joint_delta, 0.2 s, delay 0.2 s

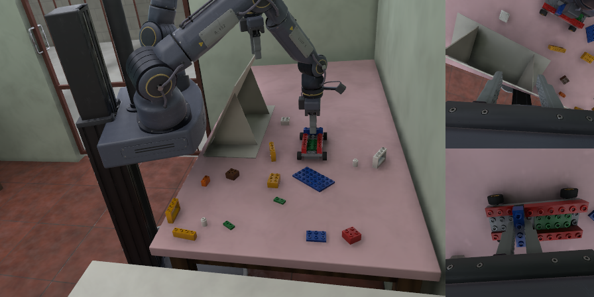R joints -19 68 -11 80 -16 38 46, 530 -66 806, 0 0 -100, -33 -94 1, 14. L joints -34 24 -4 108 -18 59 41, 381 61 1056, 0 0 -100, 0 -100 0, 53. Torso joints 574. Base. Camera 198 -1153 1417, 2 87 -50, 99 -10 -14

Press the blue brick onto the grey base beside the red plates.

R505511498500499488499486
